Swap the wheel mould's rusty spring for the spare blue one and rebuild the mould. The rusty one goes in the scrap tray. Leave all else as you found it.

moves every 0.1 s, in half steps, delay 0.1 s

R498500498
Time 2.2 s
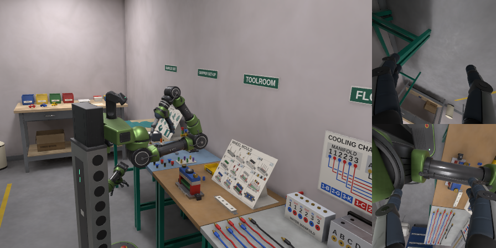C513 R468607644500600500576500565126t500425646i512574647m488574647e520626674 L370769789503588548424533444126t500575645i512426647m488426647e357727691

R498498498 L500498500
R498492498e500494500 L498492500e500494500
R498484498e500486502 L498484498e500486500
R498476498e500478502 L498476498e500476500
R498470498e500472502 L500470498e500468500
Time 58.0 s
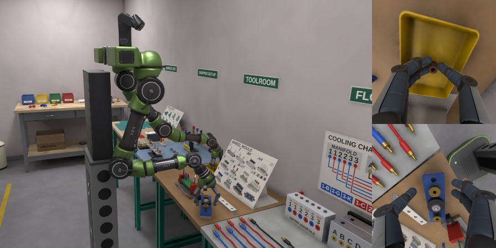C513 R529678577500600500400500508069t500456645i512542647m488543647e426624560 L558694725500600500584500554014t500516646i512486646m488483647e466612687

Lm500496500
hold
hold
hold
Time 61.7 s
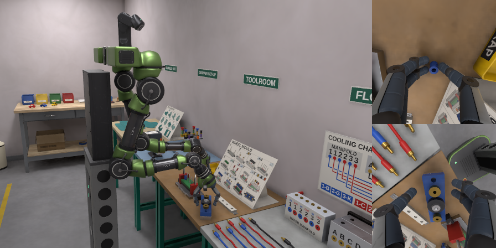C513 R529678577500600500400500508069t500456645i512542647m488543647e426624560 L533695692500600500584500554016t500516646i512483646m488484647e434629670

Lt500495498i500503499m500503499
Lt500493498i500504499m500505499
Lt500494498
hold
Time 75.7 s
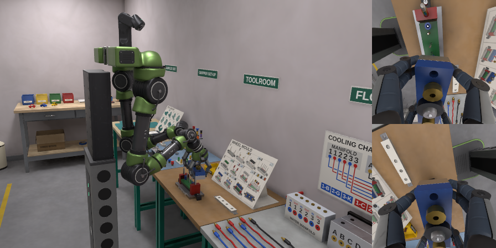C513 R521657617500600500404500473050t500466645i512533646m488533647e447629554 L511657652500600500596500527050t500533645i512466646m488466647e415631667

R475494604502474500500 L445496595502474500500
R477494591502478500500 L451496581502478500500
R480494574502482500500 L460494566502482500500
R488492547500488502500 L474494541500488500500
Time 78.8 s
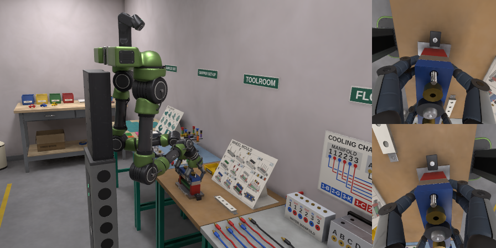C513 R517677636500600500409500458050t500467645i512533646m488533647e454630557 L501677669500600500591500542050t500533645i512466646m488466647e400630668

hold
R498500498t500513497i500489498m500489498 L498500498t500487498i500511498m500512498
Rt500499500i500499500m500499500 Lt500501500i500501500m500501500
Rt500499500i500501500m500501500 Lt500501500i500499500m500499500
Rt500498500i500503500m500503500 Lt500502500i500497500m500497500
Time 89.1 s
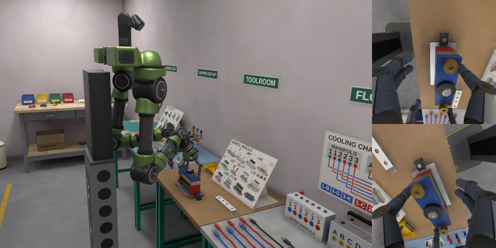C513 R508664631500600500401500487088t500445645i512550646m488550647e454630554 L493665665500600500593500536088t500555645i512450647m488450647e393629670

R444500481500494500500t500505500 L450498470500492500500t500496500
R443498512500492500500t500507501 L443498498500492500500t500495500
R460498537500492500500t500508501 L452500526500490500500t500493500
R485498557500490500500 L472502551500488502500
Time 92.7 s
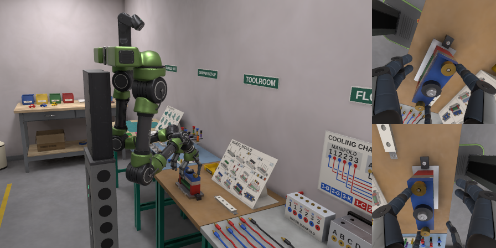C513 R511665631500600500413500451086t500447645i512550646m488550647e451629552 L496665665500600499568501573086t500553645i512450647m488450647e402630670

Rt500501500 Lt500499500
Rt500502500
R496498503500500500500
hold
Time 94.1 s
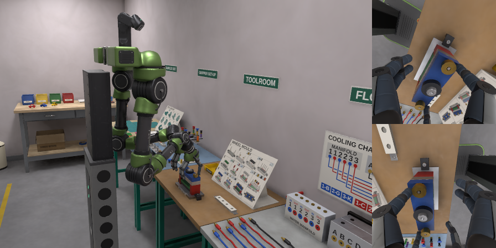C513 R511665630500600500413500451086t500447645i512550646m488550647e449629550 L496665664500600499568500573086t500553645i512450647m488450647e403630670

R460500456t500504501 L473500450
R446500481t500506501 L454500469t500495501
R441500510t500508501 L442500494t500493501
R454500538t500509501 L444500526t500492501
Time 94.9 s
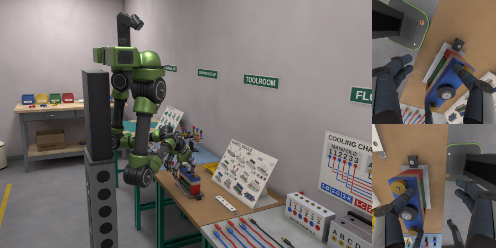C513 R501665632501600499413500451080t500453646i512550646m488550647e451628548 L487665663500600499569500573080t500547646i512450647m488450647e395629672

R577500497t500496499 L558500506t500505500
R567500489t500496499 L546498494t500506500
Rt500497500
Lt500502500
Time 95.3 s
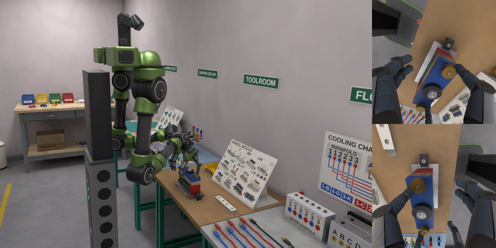C513 R512665633500600500413499451084t500449645i512550646m488550647e451629554 L495666666500600499568501573085t500552646i512450647m488450647e402630670

Lt500500499
Rt500501500 Lt500499500
Lt500499500
hold
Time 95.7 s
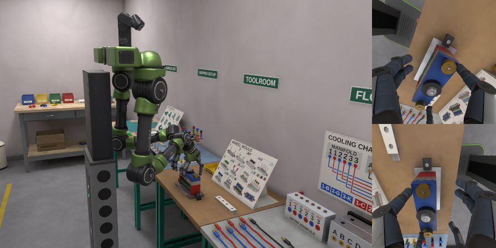C513 R512665632500600500413500451085t500448645i512550646m488550647e451629554 L496666665500600499568500573086t500552646i512450647m488450647e402630670

hold
R500500500
hold
L498498498
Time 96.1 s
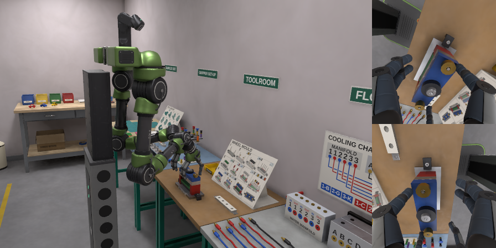C513 R513665632500600500413500451084t500448645i512550646m488550647e451629554 L496666665500600499568500573085t500552646i512450647m488450647e402630670

hold
hold
R489498473 L504500477
R479498451 L505500457
R464500443 L493500446
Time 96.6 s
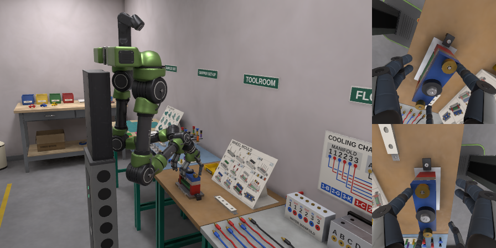C513 R511665629500600500413500451085t500448645i512550646m488550647e449629551 L496666663500600500568500573087t500554645i512450647m488450647e403630670

R454500455 L473500450
R444500483 L452500470t500495500
R441500510t500506501 L440500494
R452498539t500507501 L444500526t500493501
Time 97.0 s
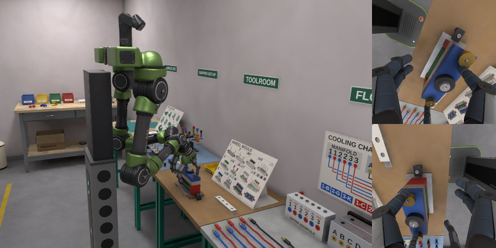C513 R505666623500600500412500453087t500446645i512550646m488550647e446626543 L492666655501600500569500572087t500553645i512450647m488450647e400630672

R469498558t500505501 L456502552t500495501
R502500571 L488502563t500499500
R533500565t500498500 L518502558500498500500
R562500532t500497500 L536500534t500503500
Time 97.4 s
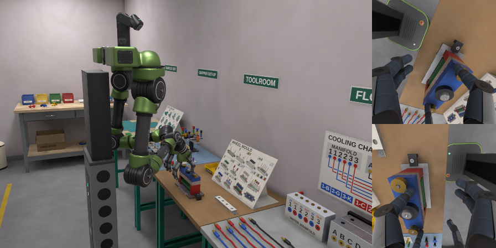C513 R502665634500600499413500451081t500452646i512550646m488550647e451629549 L487666665500600499569500573080t500547646i512450647m488450647e394629672

R572500492t500497499 L541500513t500505500
R553500475 L541498501
L536498496
R503498491t500499500 L526498498
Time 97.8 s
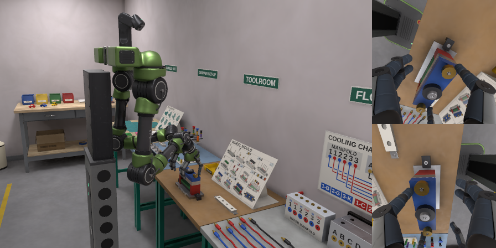C513 R512666632499600500413499451084t500449645i512550646m488550647e451629554 L495666666500600500569500573085t500552646i512450647m488450647e401630670

hold
hold
hold
L498498500
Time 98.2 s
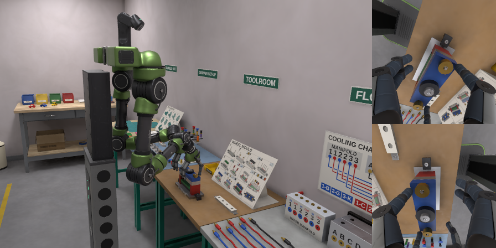C513 R512666632500600500413500451085t500448645i512550646m488550647e451629553 L497666666500600500569500573085t500552646i512450647m488450647e402630669

hold
hold
hold
R498498498 L497498496
hold
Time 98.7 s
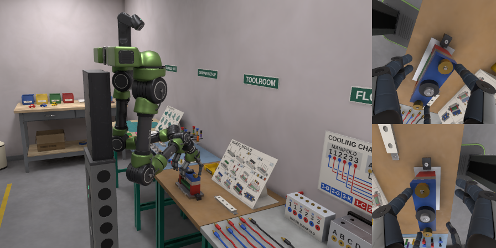C513 R512666632500600500413500451085t500448645i512550646m488550647e451629553 L497666666500600500569500573085t500552646i512450647m488450647e402630669

hold
hold
R504498501500498500500t500505500i500495500m500496500 L503500506500470500500t500497500i500504500m500503500
R513498506502496500500t500512500i500488500m500488500 L508500513500440500500t500489500i500511500m500511500
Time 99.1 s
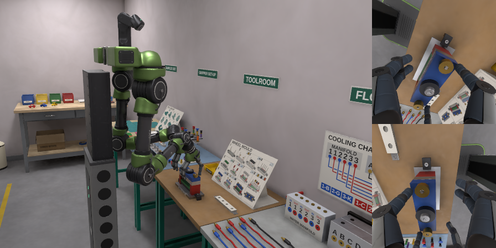C513 R512666632500600500413500451085t500448645i512550646m488550647e451629553 L497666666500600500568500573085t500552646i512450647m488450647e403630669

R520500511502492500500t500512500i500488500 L513500516500418500500i500512500
R524500512500492500500t500512500i500488500m500488500 L515498518500412502500t500489500i500512500m500511500
R522500510500492500500t500512500i500488500m500488500 L515498518500410502500t500489500i500512500m500512500
R518500509500494500500t500511500i500489500m500488500 L515498516500414502500t500488500i500512500m500512500
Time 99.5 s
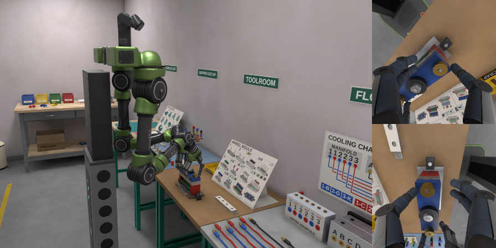C513 R515666634500600500415500448058t500462645i512537646m488537647e452630557 L499666669500600499528501596061t500539646i512463647m488462647e413631667

R509500507500496500500t500504500i500497500m500497500 L508498511502438500500t500498499i500502499m500502499
R503498504t500502500i500498500m500497500 L503498506t500492498i500507499m500506499
Rt500504499i500497499m500497499 Lt500497500i500502500m500502500
Rt500510498i500492499m500492499 Lt500492499i500506499m500507499
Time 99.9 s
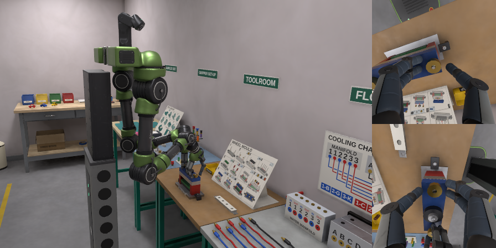C513 R518666635500600500416500446044t500469645i512530647m488530647e453630558 L501666671500600500495500600043t500530645i512471646m488470646e419631666

Rt500501500i500499500m500498500 Lt500499500i500501500m500502500
Rt500506499i500495499m500495499 Lt500496499i500504499m500504499
Rt500497501i500501500m500502500 Lt500502501i500499501m500500501
Ri500501501
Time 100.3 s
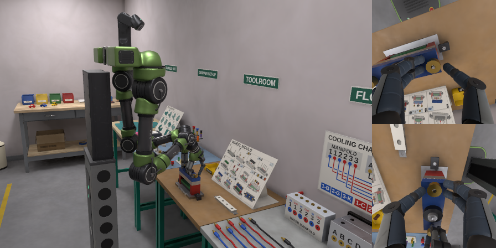C513 R517666635500600500416500446032t500476644i512525646m488525646e453630558 L501666671500600500495500600035t500526645i512474646m488474646e419631666

Rt500496501 L500500500t500502501
Lm500499500
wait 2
Rt500504500i500495500m500497501 Lt500496500i500505500m500505500
Rt500505500m500496501 Lt500495500
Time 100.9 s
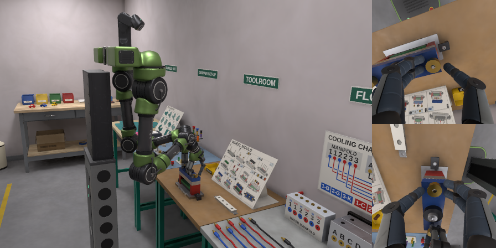C513 R517666635500600500416500446038t500472645i512527647m488527646e453630558 L501666671500600500495500600038t500528646i512473647m488473647e419631666

Rt500505500i500494500m500496500 Lt500495500i500506500m500505500
Rt500505500i500494500m500494500 Lt500495500i500506500m500506500
Rt500505500i500494500m500494500 Lt500495500i500505500m500506500
Rt500505500i500494500m500495500 Lt500495500i500501500m500506500
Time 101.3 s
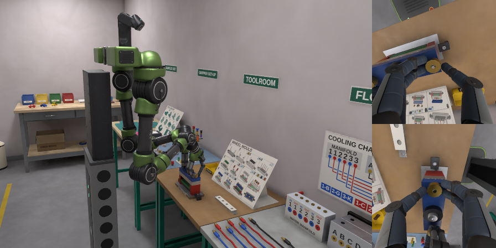C513 R517666635500600500416500446025t500478646i512520647m488521647e453630558 L501666671500600500495500600025t500522646i512479647m488480647e419631666

Rt500499500i500494500m500494500 Lt500495500m500506500
Rt500503499i500497499m500497499 Lt500497499i500504499m500502499
Rt500509497i500494497m500494498 Lt500493497i500509497m500506497
Rt500515495i500491496m500491497 Lt500490496i500511497m500508497
Rt500516494i500489496m500490496 L498500500500504500500i500509497m500508497
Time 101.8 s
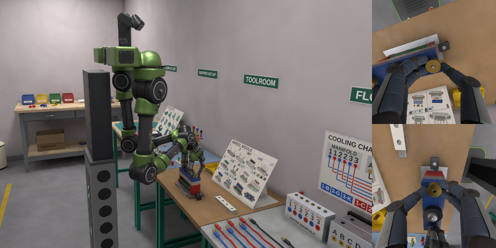C513 R517666635500600500416500446021t500480645i512517647m488518647e453630558 L501666671500600500495500600021t500519645i512480647m488483647e419631666

Rm500489496 L498498500500530500500i500509497
R498498498500504500500 L498498498500558500500m500508497
R498498498500528500500 L498498498500578500500t500490496
R498498498500556500500 L498498500500586500500
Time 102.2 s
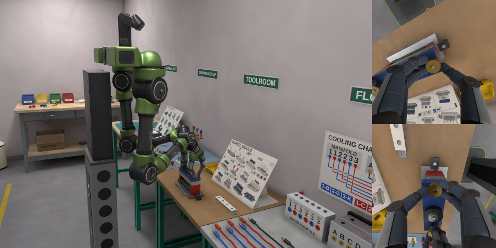C513 R518666635499600500414499449020t500480645i512517647m488518647e453630558 L501666671500600500521500598020t500519645i512481647m488483646e415631667

R498498498500576500500 L498498500500590500500t500489496i500510497m500508497
R498498498500584498500 L498498498500590498500t500488496i500511497m500510497
R498498498500588498500 L498498498500590498500t500487495i500512496m500511496
R498498500500588498500 L498498498500590498500
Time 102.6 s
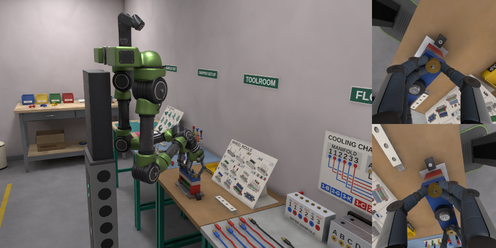C513 R517666634499600500400500494020t500480645i512516647m488518647e457631562 L501666671499600500568501574019t500518645i512481647m488483646e407631668

R498498500500588500500 L498498500500590498500
R498498498500588500500 L498498500500586498500
R498498498500588500500 L500498500500560498500
R500498500500582500500
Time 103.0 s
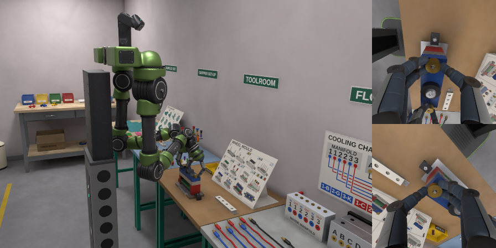C513 R517666634500600501410499544019t500481645i512516646m488519647e461631569 L501666670499600500594501534019t500518645i512481647m488483646e401630668

R500498500498558500500 L498498500500512498500
R500498500498532500500t500513496m500487496
hold
hold
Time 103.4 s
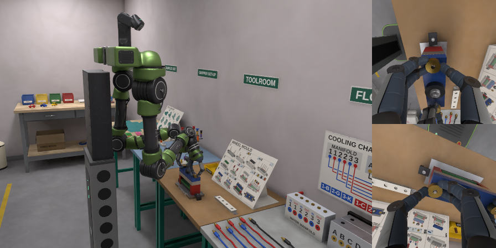C513 R517666634500600500425500566019t500482645i512516646m488520647e463631573 L501666670500600500596500529019t500518645i512481646m488483646e401630668

Rt500512496m500486495
hold
Rt500506498i500495499m500492498 Lt500493498i500506499m500505499
Rt500501500i500500501m500500501 Lt500500499i500501500m500501500
Rt500499500i500501500m500501500 Lt500502500i500499500m500499500
Rt500497500i500502500m500502500 Lt500503500i500497500m500497500
Rt500496500i500503499m500503499 Lt500503500i500496500m500496500
Rt500492500i500509499m500507499 Lt500507500i500493499m500492499
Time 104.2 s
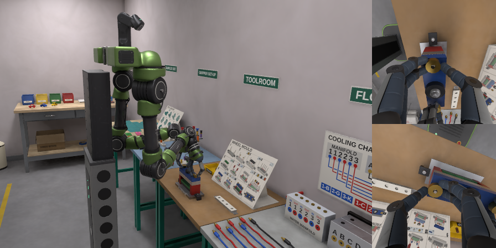C513 R517666634500600500425500566024t500479645i512519647m488522648e463631573 L501666671500600500596500529025t500521645i512479647m488481647e401630668

Ri500510499m500505499 Lm500491499
Ri500507500 Li500496500m500494500
Ri500503500 Li500499500
Lm500500501
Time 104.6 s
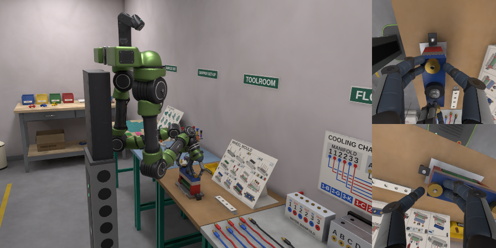C513 R517666634500600500425500566038t500472645i512527646m488527647e463631573 L501666671500600500596500529038t500528645i512473646m488473646e401630668

R498500498500484500500 L498498498500488500500m500501500
R498500500500456500500i500499500 L498498500500468500500
R498500500500432500500 L500498500500450500500
R498498500502418500500 L498498498500438500500
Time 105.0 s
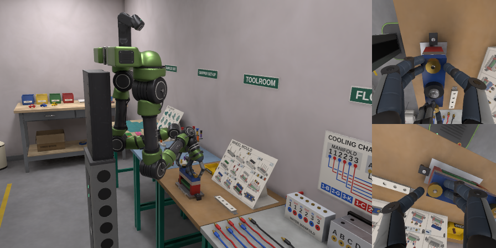C513 R517666635499600500416500554038t500472645i512527646m488527646e462631570 L501666671500600500592500539038t500528645i512473646m488473647e402630668

R500498498502414498500 L498498498502436500500
R500498498502414498500 L498500498502434500500
R500498500502414498500 L498500500502436500500
R498498500502414500500 L500500500500436500500
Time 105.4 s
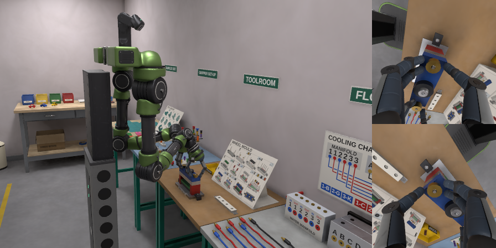C513 R517666635500600500400500507038t500472645i512527646m488528646e458631563 L501666671500600500571500570038t500528645i512473646m488473647e406631668

R498498500502412500500 L498498500500436500500
R498498500502412500500 L498498500500434500500
R500498500502428498500 L498498498500446502500
R500498500502456498500 L498498498500468502500
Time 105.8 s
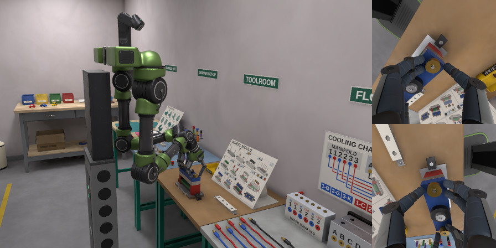C513 R517666635499600500410499457038t500472645i512527646m488528646e454630558 L501666671500600500540500592038t500528645i512473646m488473647e412631668

hold
hold
L498500500
hold
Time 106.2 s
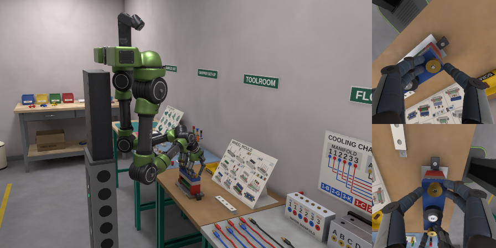C513 R517666635500600500416500445038t500472645i512527646m488528646e453630558 L501666671500600500531500595038t500528645i512473646m488473647e413631667

Rt500504500i500496500m500496500 Lt500497500i500504500m500504500
Rt500505500m500495500 Lt500496500m500505500
Ri500496500 Li500504500m500505500
Rt500505500i500496500m500495500 Lt500496500i500504500m500505500
Rt500505500i500496500m500495500 Lt500496500i500504500m500505500
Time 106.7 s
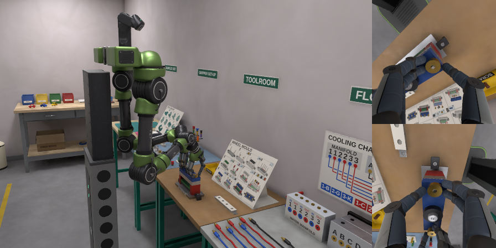C513 R518666635500600500416500445029t500476645i512523646m488523646e453630558 L501666671500600500531500595030t500524645i512477646m488478646e413631667

Rt500505500i500496500m500495500 Lt500496500i500504500m500505500
Rt500502500i500496500m500495500 Lt500496500i500504500m500505500
Rt500499500i500496500m500501500 Lt500496500i500499500m500500499
Rt500503499i500499499m500498499 Lt500498499i500502499m500502499
Rt500509497i500496498m500494498 Lt500493497i500506498m500506498
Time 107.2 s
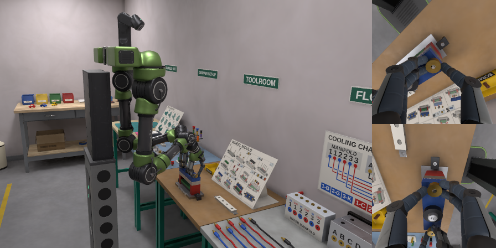C513 R518666635500600500416500445022t500480645i512519646m488519646e453630558 L501666671499600500531500595022t500519645i512479646m488481646e413631667

Rt500512496i500494498m500491497 Lt500489496i500511497m500511497
Lt500488495i500511496m500511496
R498498498500502500500t500509497i500493498 L498498498500504500500i500511497
R498498498500512500500 L498498500500526500500
R498498498500524500500i500494498 L498498500500552500500m500510497
R498498498500532500500 L498498498500570498500
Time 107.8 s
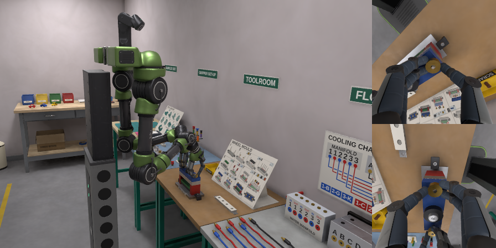C513 R518666635500600500414500448020t500481645i512518646m488519646e453630558 L501666671499600500539501592020t500518644i512480646m488483646e411631668

R498498498500536500500t500510496i500493498m500491497 L498498498500578498500
R498498498500538500500t500512496i500492498m500490497 L498498498500582498500
R496498499500538500500t500513495i500491497m500489497 L498498498502582498500
R498498498500538500500 L500498498502582498500
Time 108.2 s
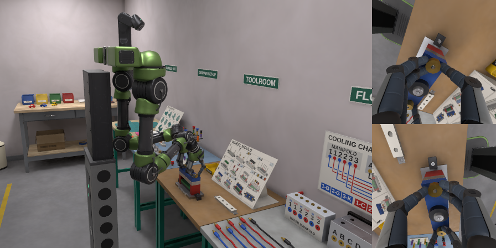C513 R518666635499600501406500467020t500481645i512518646m488519646e455630559 L501666671499600499575501566020t500519644i512481646m488483646e404631668

R498498498500536500500 L500498498500578498500
R498498498500526498500 L498498500500556498500
hold
hold
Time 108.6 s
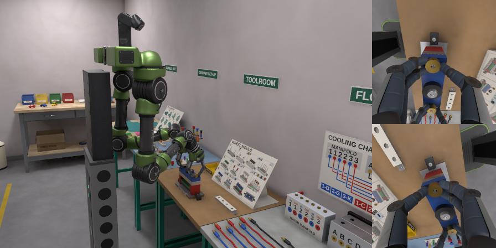C513 R518666635500600501401500484020t500481645i512518646m488518646e456631561 L501666670499600500595501532019t500518644i512481646m488484646e401630668

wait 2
Rt500510497i500493498m500492498 Lt500492497i500508497m500507498
Rt500503499i500498499m500497499 Lt500497499i500503499m500502499
Rt500499500i500501500m500501500 Lt500501500i500499500m500499500
R498498500500502500500t500498500i500502500m500502500 Lt500502500i500498500m500498500
Rt500497500i500503500m500503500 L498498502t500503500i500497500m500497500
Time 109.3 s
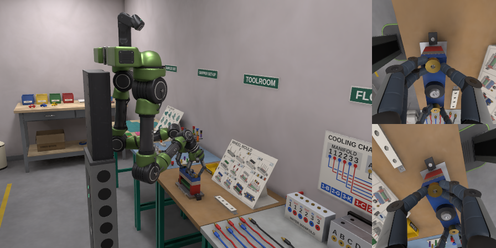C513 R518666635500600501401500486023t500479645i512519646m488520647e456631561 L501666670500600500596500530023t500520644i512479647m488482646e401630668

R498500500t500496500i500504500m500504500 Lt500504500i500496500m500496500
Rt500488500i500513500m500512500 Lt500513501i500489500m500485500
Rt500486500i500515500m500514500 Lt500514501i500487500m500480499
Rm500511500 Li500490500m500484500
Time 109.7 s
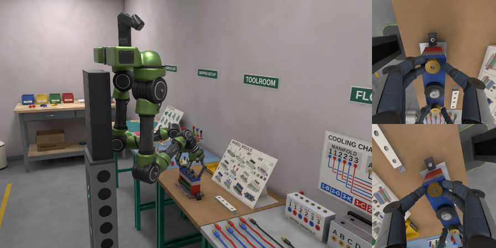C513 R518666635500600500401500486044t500469646i512530646m488530647e456631561 L501666671500600500596500529044t500531645i512470647m488470646e401630668

Ri500506500 Lm500494500
hold
Lt500501500m500502500
R498494498 L498494498
R496474499 L496474499
